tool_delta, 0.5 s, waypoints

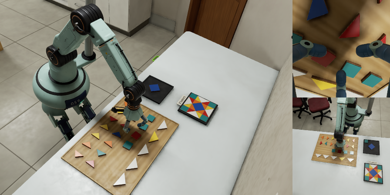R 8 989 755, 0 100 1, 49 -1 87, 50, tips 0 -33 134, 29 17 134, -28 16 133. Base. Camera 1036, 6 72 69, 100 -8 0

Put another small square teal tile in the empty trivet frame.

R466414517501500498499t500500500i500500500m500500500 B500500500
